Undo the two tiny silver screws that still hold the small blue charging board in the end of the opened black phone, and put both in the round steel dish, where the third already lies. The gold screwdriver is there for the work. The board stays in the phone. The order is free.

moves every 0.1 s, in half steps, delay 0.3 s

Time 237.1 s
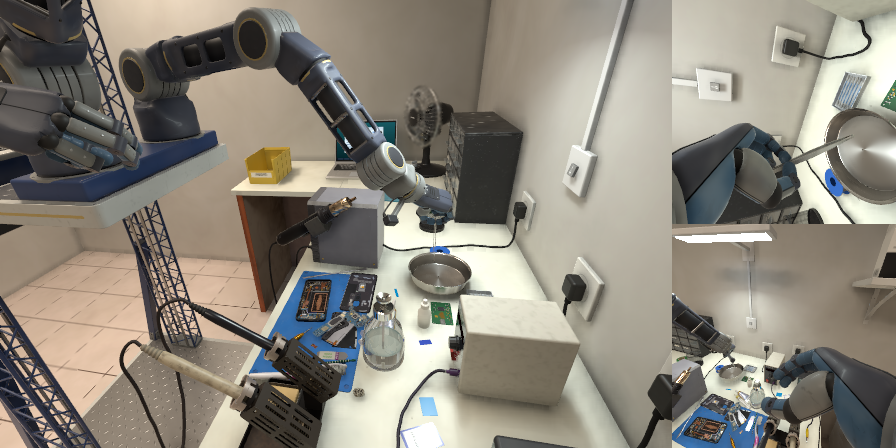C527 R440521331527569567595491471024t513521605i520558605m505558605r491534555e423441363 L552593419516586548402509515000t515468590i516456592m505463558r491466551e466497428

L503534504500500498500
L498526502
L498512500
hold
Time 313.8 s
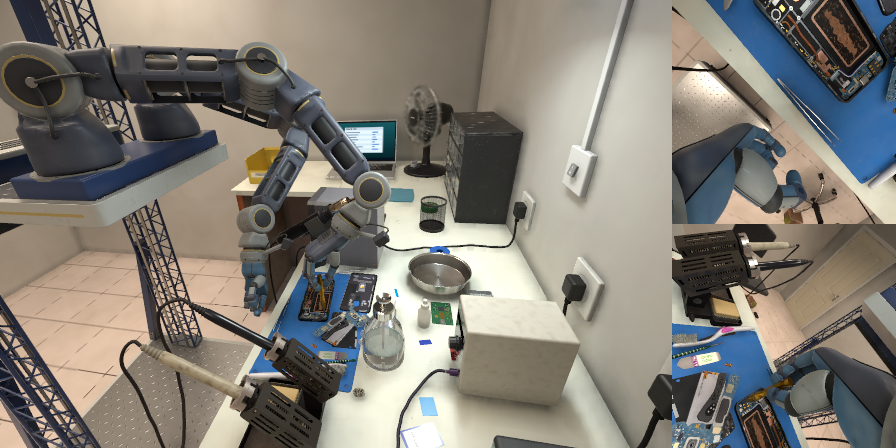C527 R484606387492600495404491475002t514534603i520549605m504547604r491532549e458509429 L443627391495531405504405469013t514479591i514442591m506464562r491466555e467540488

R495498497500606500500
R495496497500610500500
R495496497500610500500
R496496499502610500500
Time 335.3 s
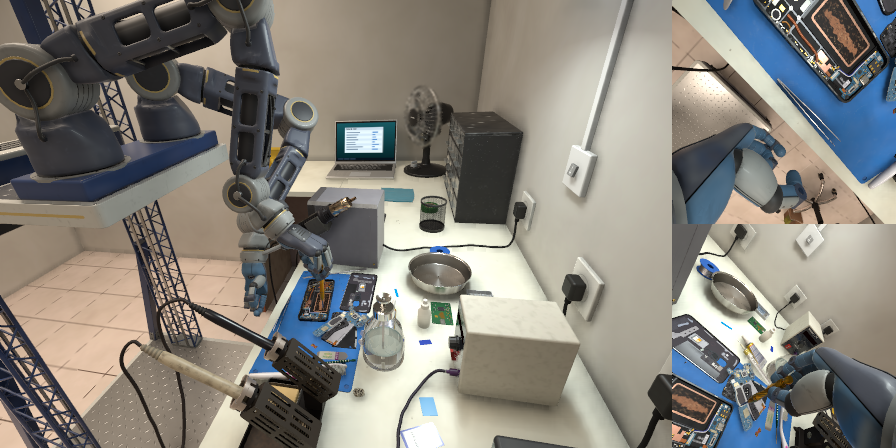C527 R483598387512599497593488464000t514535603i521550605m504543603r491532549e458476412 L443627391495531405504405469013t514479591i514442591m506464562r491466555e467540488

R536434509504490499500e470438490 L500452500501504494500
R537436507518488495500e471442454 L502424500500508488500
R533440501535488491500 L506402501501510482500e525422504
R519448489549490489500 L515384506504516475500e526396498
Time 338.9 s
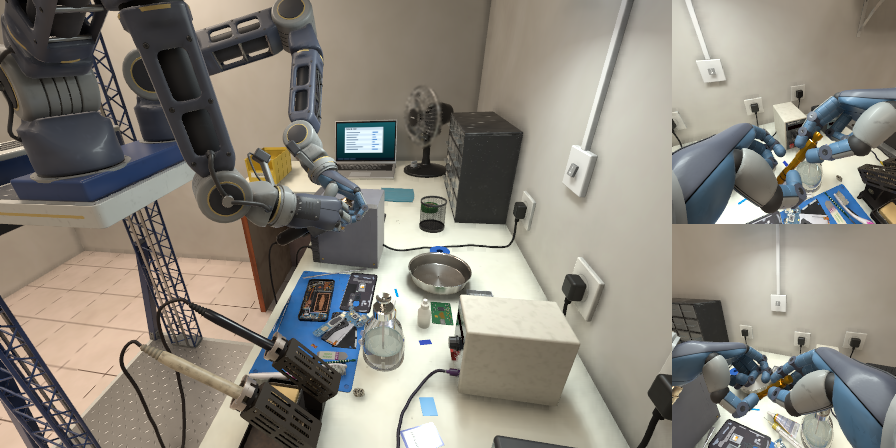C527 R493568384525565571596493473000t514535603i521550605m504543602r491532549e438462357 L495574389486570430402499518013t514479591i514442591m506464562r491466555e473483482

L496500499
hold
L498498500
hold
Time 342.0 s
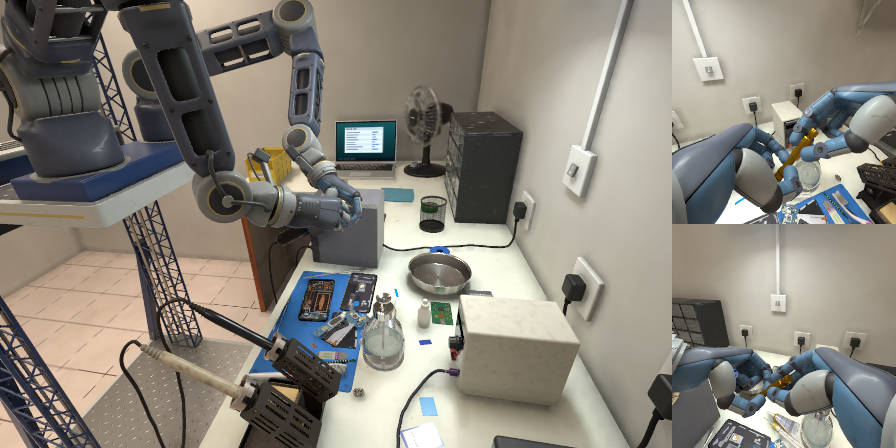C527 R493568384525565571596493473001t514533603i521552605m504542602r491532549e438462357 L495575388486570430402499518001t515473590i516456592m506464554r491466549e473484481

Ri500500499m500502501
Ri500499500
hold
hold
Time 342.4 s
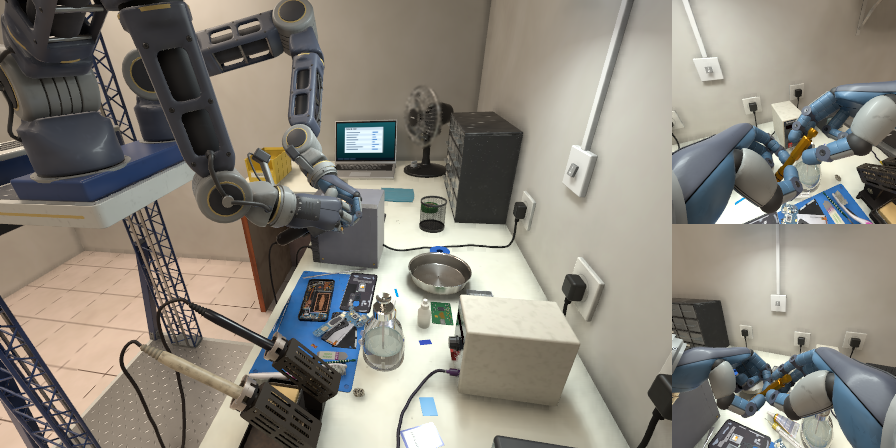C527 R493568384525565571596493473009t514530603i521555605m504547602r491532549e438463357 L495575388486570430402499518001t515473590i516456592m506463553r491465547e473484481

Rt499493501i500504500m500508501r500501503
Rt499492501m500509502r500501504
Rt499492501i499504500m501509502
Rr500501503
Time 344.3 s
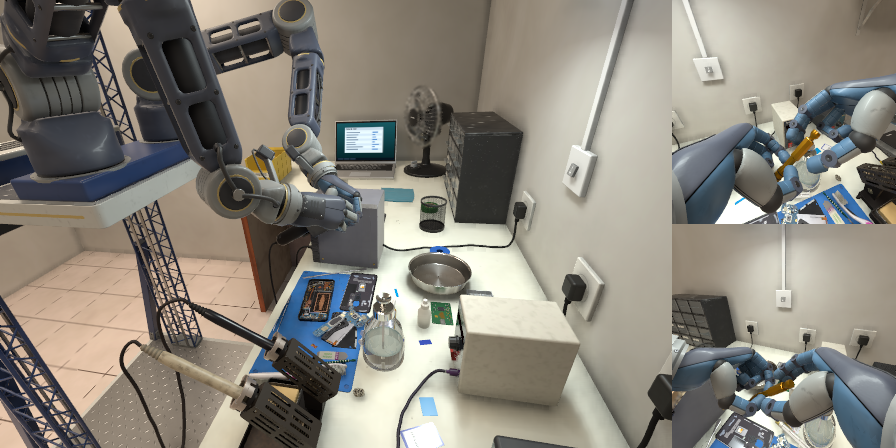C527 R493568384518566573598498478026t512520604i520559605m505559605r491534555e438462357 L495575388486571430402499518001t515473590i516456592m506463553r491465547e473484481

hold
Ri500496500
Rt500503500i500495500m500495500
Rt500503500m500495500
Ri500495500m500495500
Rt500503500i500495500m500495500
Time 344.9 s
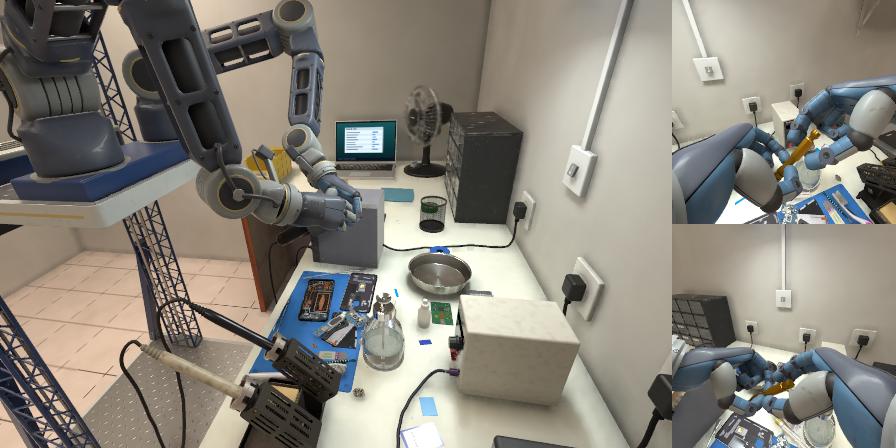C527 R493568384518566573598498478017t513524604i520554605m505553605r491534555e438462357 L495575388486571430402499518001t515473590i516456592m506463553r491465547e473484481

Rt500503500m500497500
Rt500503500i500497500m500499500
Rt500503501
Rt500504501
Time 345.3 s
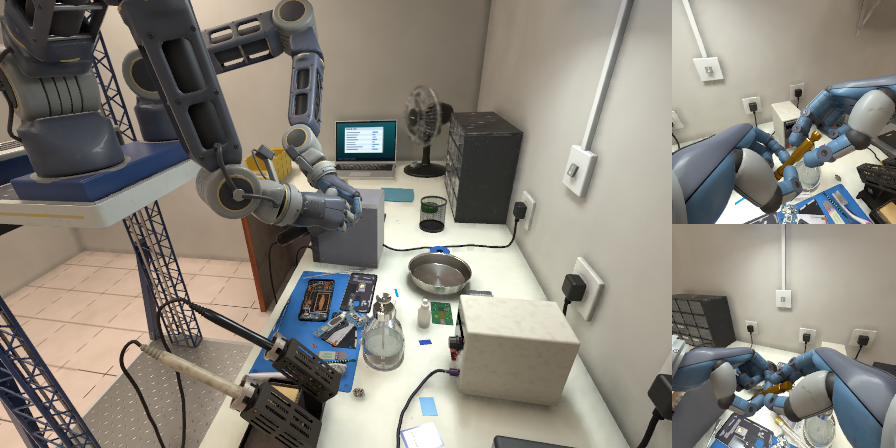C527 R493568384518566573597498478008t513527604i520548605m505548606r491534555e438462357 L495575388486571430402499518001t514473590i516456591m506463553r491465547e473484481

Rt500504499i499497499m500496499
Rt501513495i499493497m499492496r500500498
Rt502515493i498492496m499491495
Rt501511496i499494498m500494497r500500497
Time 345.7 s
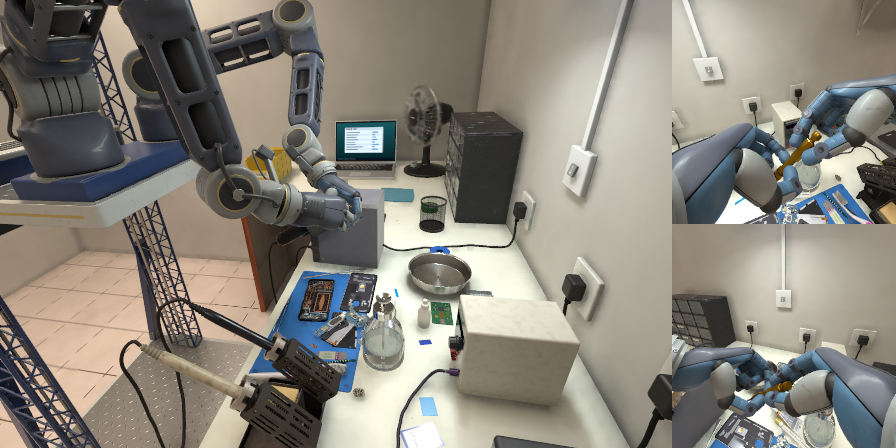C527 R493568384518566573598498478006t513530605i520547605m505548606r491534555e438462357 L495575388486570430402499518001t514473590i516456591m506463553r491465547e473484482

Ri499494498m500493497
Rt501513495i499492498m500492497r500500498
Rr500498497
hold
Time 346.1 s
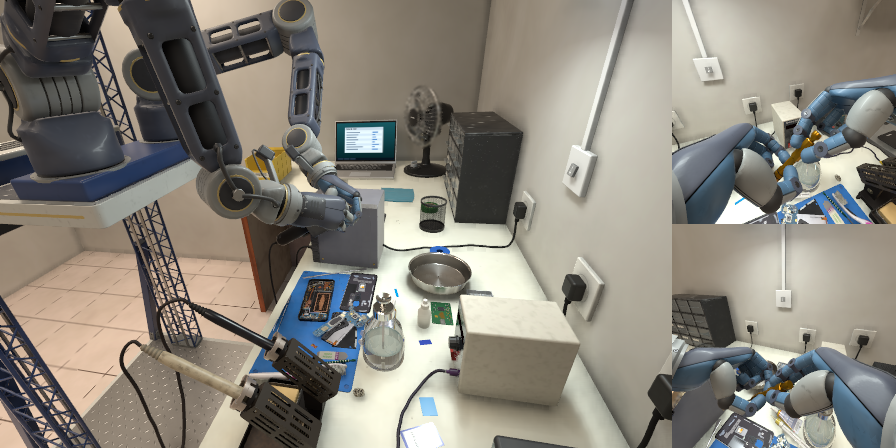C527 R493568384518566573597498478003t513531604i520546605m505547605r491534553e438462357 L495575388486570430402499518001t514473590i516456591m506463553r491465547e473484481

hold
hold
hold
Ri498494497
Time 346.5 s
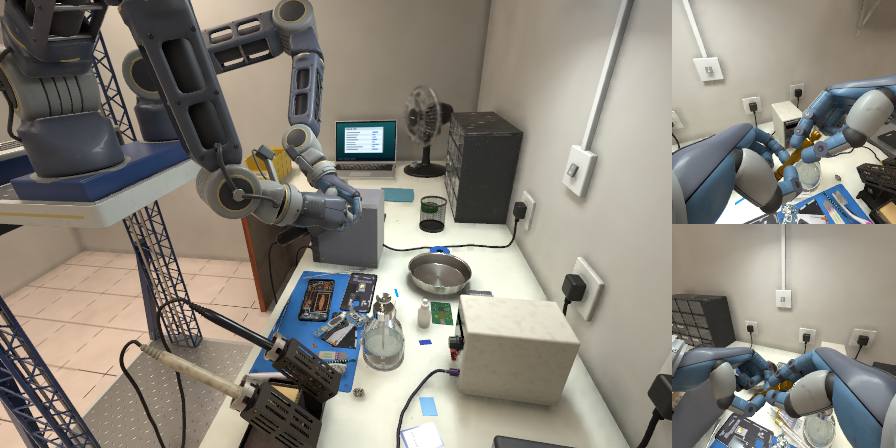C527 R493568384518566573597498478002t513531604i521545605m505546605r491532550e438462357 L495575388486571430402499518001t514473590i516456591m506463553r491465547e473484481

hold
hold
Lt502492496i501507496m500499499r500499499
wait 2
Lt501496499i501504499
Lt500500501i501500500m500501501r500501501
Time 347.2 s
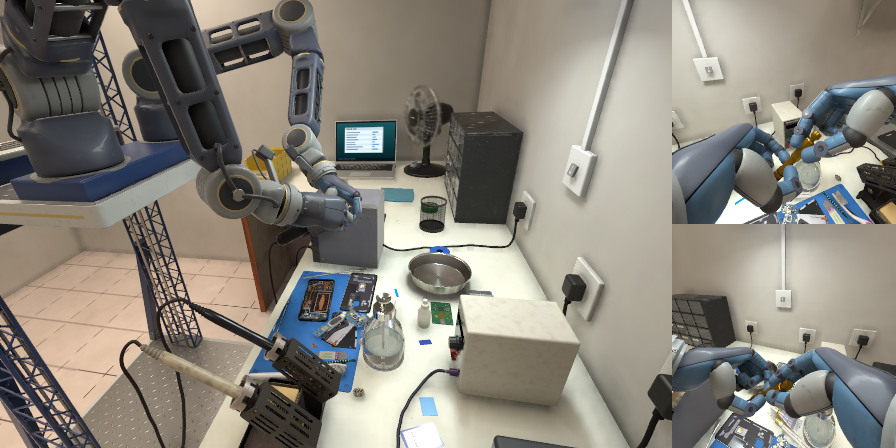C527 R493568384518566573597498478002t513531604i520545605m505546605r491532550e438462357 L495575388486571430402499518001t515473590i516456591m506462552r491464547e473484481

Lt500502500i500498500
Lt500505501i500496499
Lt499510499i498487499m500500502r500501502
Lt499510500i498487500m500500505r500501505
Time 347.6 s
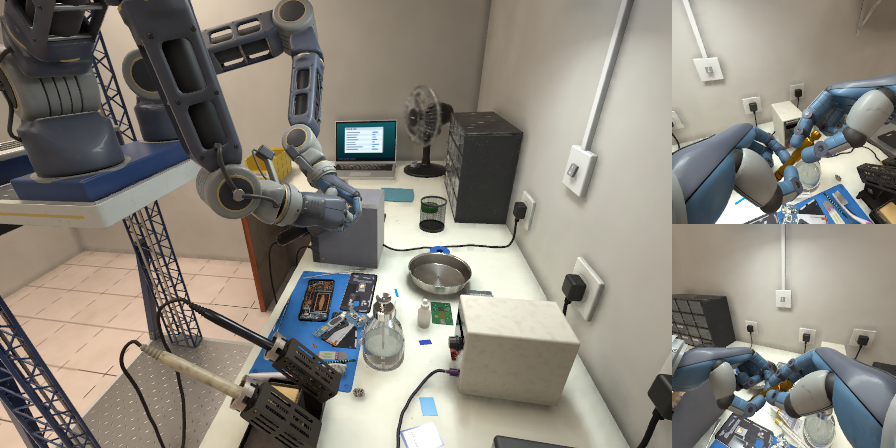C527 R493568384518566573597498478002t513531604i520545605m505546605r491532550e438462357 L495575388486571430402499518002t515474590i517455592m506462553r491464547e473484482

Lt499505500i498491500m500501506r500502505
Lt500497500m500501506r500501505
Lm500500505r500500504
hold
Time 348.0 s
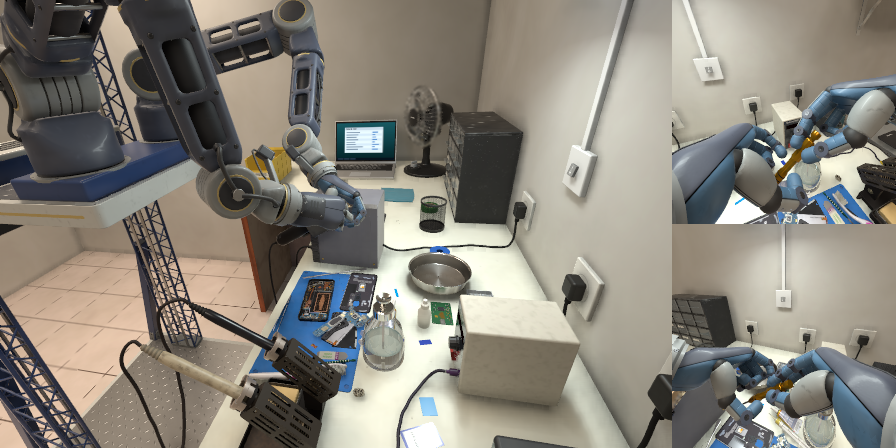C527 R493568384518566573598498478002t513531604i520545605m505546605r491532550e438462357 L495575388486571430402499518018t514484590i515443592m506463556r492466550e473484481

hold
L500484512
L500470526498500502500
L500454540499498504500
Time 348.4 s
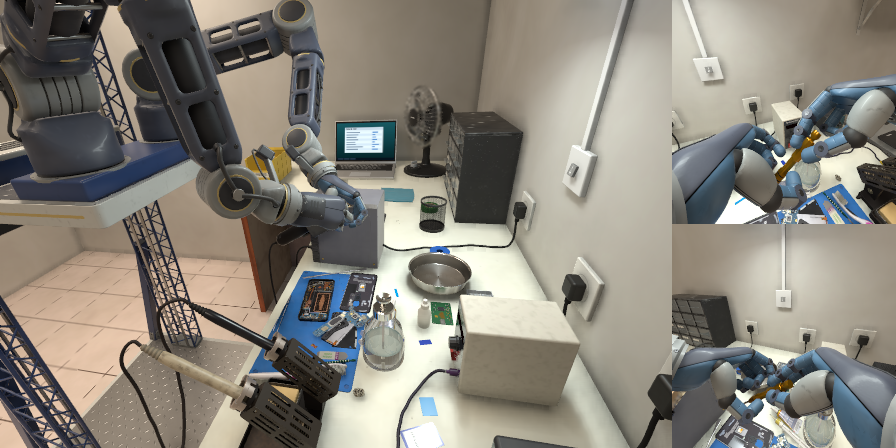C527 R493568384518566573598498478002t513531604i520545605m505546605r491532550e438462357 L495575388486571430402499518014t514480590i514442591m506463562r492466555e473484481

L495444551499494510500
L476444558497486521500
L455454555495478533500
L443480539496472541500
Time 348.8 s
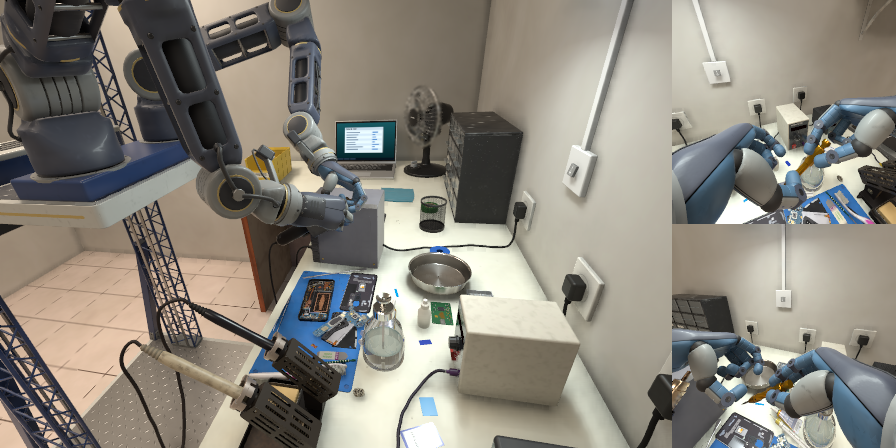C527 R493568384518566573598498478002t513531604i520545605m505546605r491532550e438462357 L495567396485570430401495516014t514479590i514442591m506463562r491466555e469475489

L436504519496472543500
L432520504494472543500
R498498500 L431528496494472543500
L430536492494472543500
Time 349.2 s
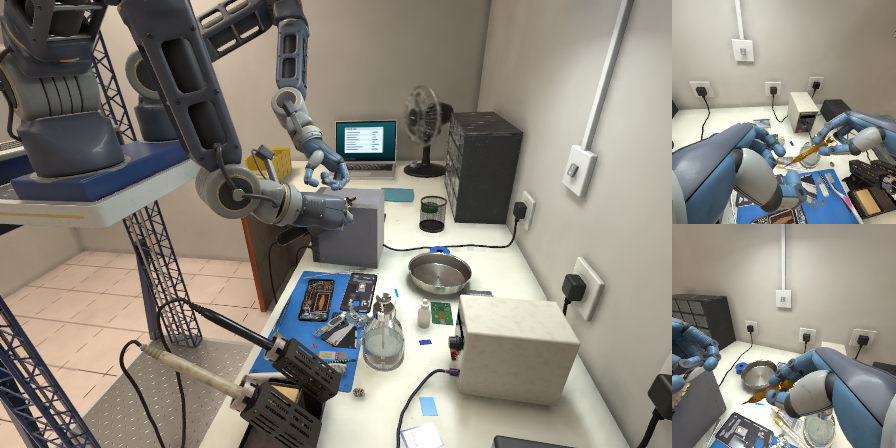C527 R493568384518566573598498478002t513531604i520545605m505546605r491532550e438462357 L484562404481562424405468498014t514479590i514442591m506463562r492466555e463465494

L432540488496470541500
L433546481496470541500
R498498500 L432550477494472543500
L434554475494472543500e529584488
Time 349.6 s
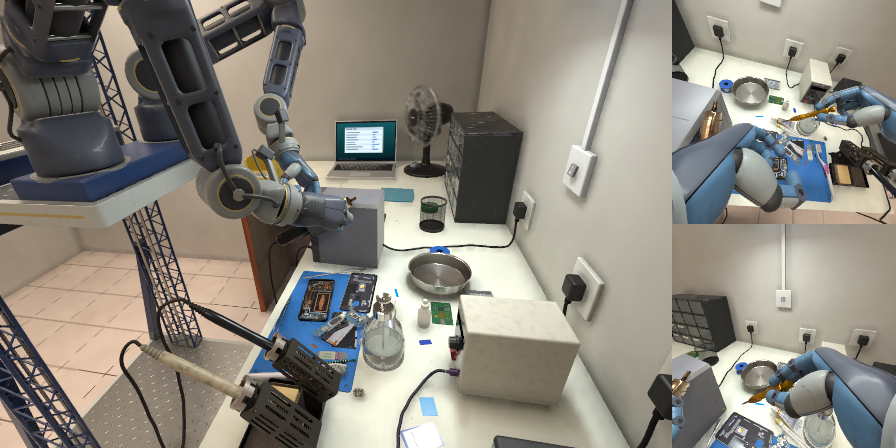C527 R493568384518566573598498478002t513531604i520545605m505546605r491532550e438462357 L469569402480552417423439481014t514479590i514442591m506463562r492466555e467471491

R498498502498500500500 L435560473496472543500e524600486
R498502502492502503500 L439572470496472543500e521616491
R499508504485506506500 L444584474494472541500e513628492
R499514508475512510500 L450596479493474537500e499636496
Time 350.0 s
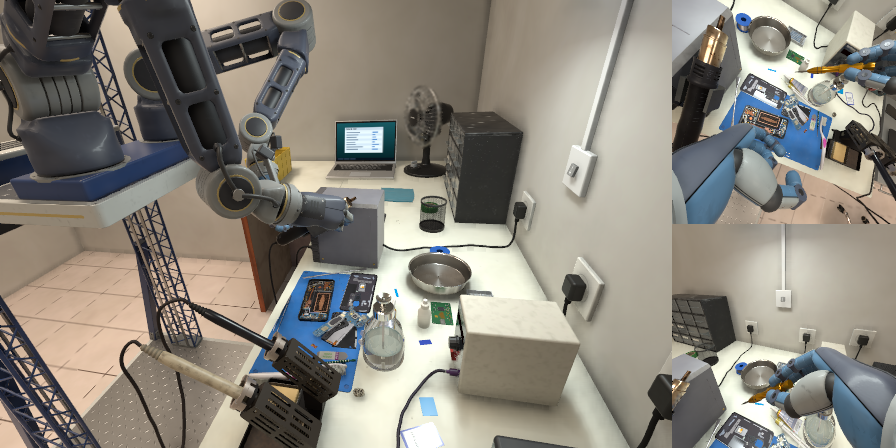C527 R493568384518566573597498478002t513531604i520545605m505546605r491532550e438462357 L457579397483543411448420471014t514479590i514442591m506463562r491466555e471483489

R498522512465516511500 L461606483495476535500e488634502
R496528513460518514500 L472608490498480529500e478622503
R492538513456520516500 L479606497497484523500e475604506
R490544514454520517500 L488590500498488516500e477578505
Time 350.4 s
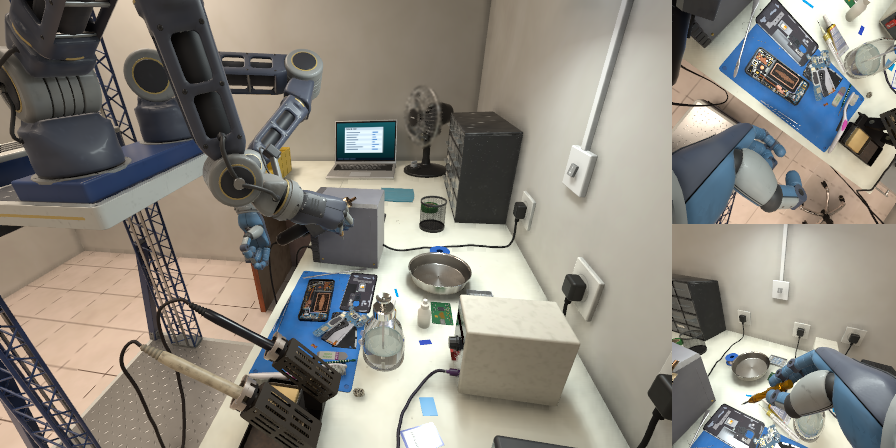C527 R493571385518577562596500472002t513531604i520545605m505546605r491532550e439459363 L446598392490535407481407468014t514479590i514442591m506463562r492466555e474511488

R488552514454520517500 L494574501500492512500
R482566515456520514500 L498554502499494508500
R476574514459518512500 L500538502499496504500
R473570510469514511500 L500520502500498502500
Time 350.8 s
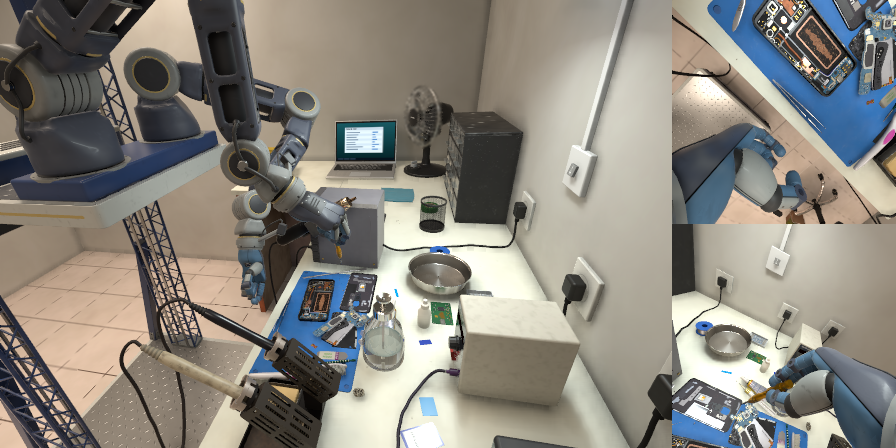C527 R491582386514595527590499457002t513531604i520545605m505546605r491532550e450459393 L443622390495532405501405468014t514479590i514442591m506463562r492466555e468537488

R475564506481508507500
R476554503488504504500 L498498500
R478542501
R484530500498502500500
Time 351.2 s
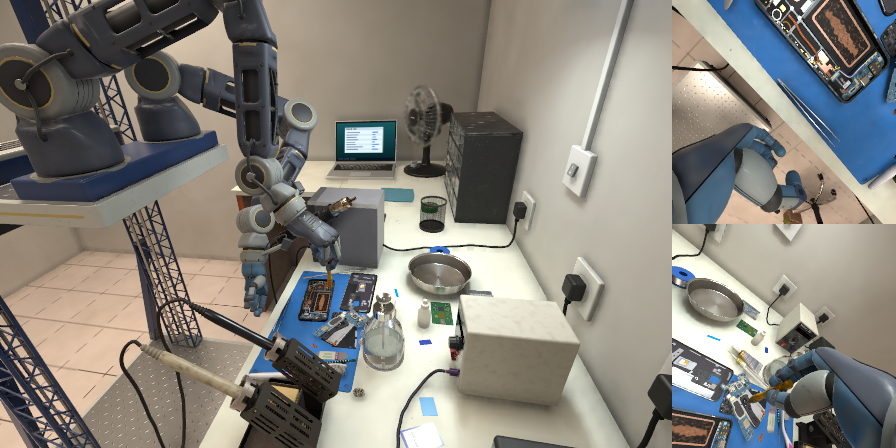C527 R486597388508600504586495448002t513531604i520545605m505546605r491532550e456474415 L443627391496531405504405469014t514479590i514442591m506463562r492466555e466541488

R488522500e506528511
R492510501e502516514
R496502501e501506506
Re500502500
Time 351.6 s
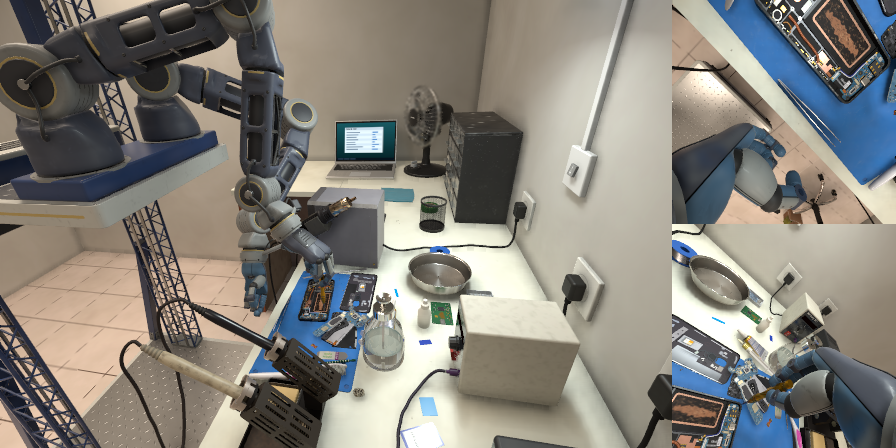C527 R483605388507600501585494447002t513531604i520545605m505546605r491532550e458482419 L443627391496531405504405468014t514479590i514442591m506463562r492466555e466541488

hold
R498498500498502500500
R498498500498516500500
R498500500500532500500
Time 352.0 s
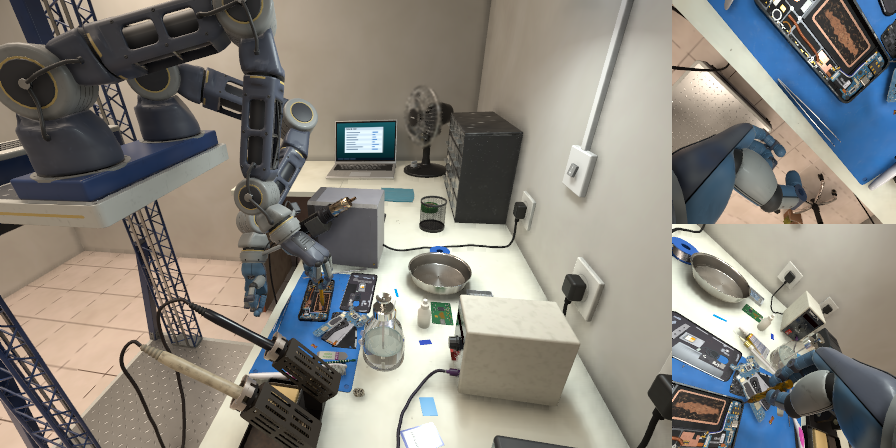C527 R482606388507600501585494447002t513531604i520545605m505546605r491532550e458482420 L443627391496531405504405468014t514479590i514442591m506463562r492466555e466541488

R498500500500552500500
R498500500498562500500
R498498502498550498500
R498498502500532498500e482516557
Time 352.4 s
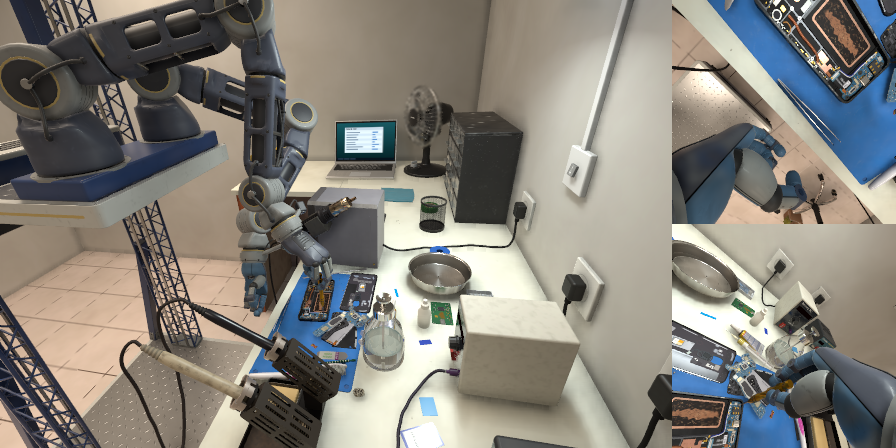C527 R482606388507600499570494429002t513531604i520545605m505546605r491532550e457483427 L443627391496531405504405468014t514479590i514442591m506463562r492466555e466541488

R498498500500524500500
R496498501498522500500
R498500500498520500500
R495500497498520502500
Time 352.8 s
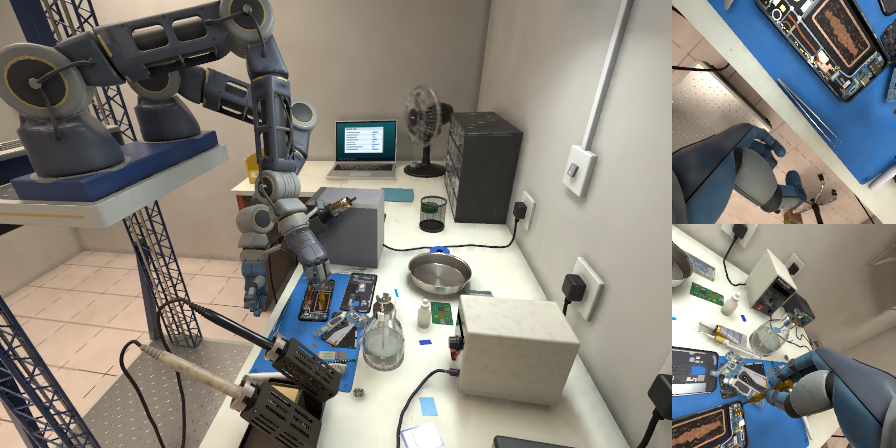C527 R482606388507600496547494412002t513531604i520545605m505546605r491532550e453486439 L443627391496531405504405468014t514479590i514442591m506463562r492466555e466541488

R498498500500520500500e470538561
R505498505501520496500e489512522
R502500502500526498500e525474450
R497500496500542500500
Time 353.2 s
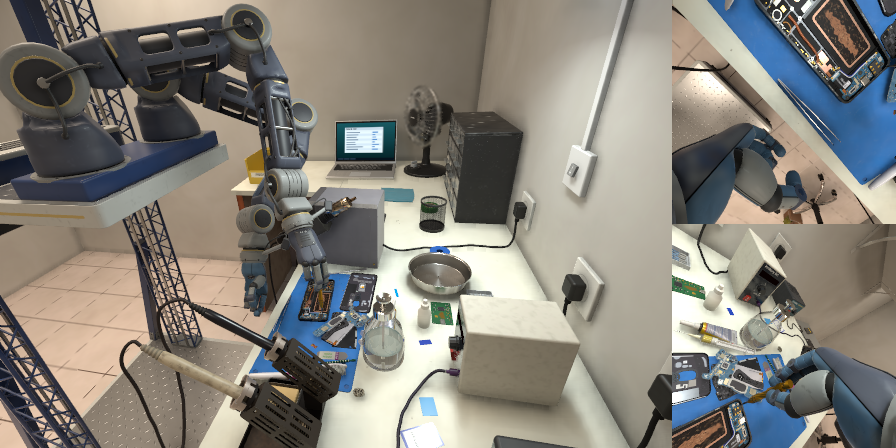C527 R482606388505600495533493406002t513531604i520545605m505546605r491532550e447492451 L443627391496531405504405468014t514479590i514442591m506463562r492466555e466541488

R495498497500558502500
R496496499500564502500
R496498501500566502500
R498500502500560502500
